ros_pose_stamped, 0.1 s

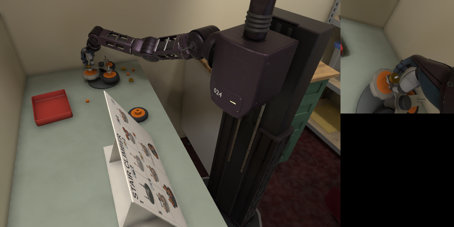R 266 -756 104, 0 1 -100, 23 -97 -1, 27, tips 13 20 104, 20 60 105, 5 60 105, -8 34 50, -18 33 45. Base. Camera 629 371 746, -47 -60 -65, -80 61 2
pose: {position: {x: 0.2663, y: -0.7557, z: 0.1043}, orientation: {x: -0.993, y: -0.118, z: -0.001, w: 0.006}}
gripper: {position: 0.0275}
thumb: {thumb_x: 0.0128, thumb_y: 0.0196, thumb_z: 0.1043}
index: {index_x: 0.0200, index_y: 0.0598, index_z: 0.1050}
middle: {middle_x: 0.0052, middle_y: 0.0595, middle_z: 0.1049}
ring: {ring_x: -0.0082, ring_y: 0.0339, ring_z: 0.0502}
little: {little_x: -0.0183, little_y: 0.0331, little_z: 0.0452}
base: {forward: 0.0000, left: 0.0000, turn_left: 0.000}

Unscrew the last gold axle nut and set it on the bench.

pose: {position: {x: 0.2679, y: -0.7561, z: 0.1041}, orientation: {x: -0.993, y: 0.116, z: -0.003, w: 0.002}}
gripper: {position: 0.0181}
thumb: {thumb_x: 0.0127, thumb_y: 0.0248, thumb_z: 0.1044}
index: {index_x: 0.0199, index_y: 0.0561, index_z: 0.1050}
middle: {middle_x: 0.0053, middle_y: 0.0553, middle_z: 0.1049}
ring: {ring_x: -0.0082, ring_y: 0.0340, ring_z: 0.0559}
little: {little_x: -0.0173, little_y: 0.0331, little_z: 0.0499}
base: {forward: 0.0000, left: 0.0001, turn_left: -0.001}
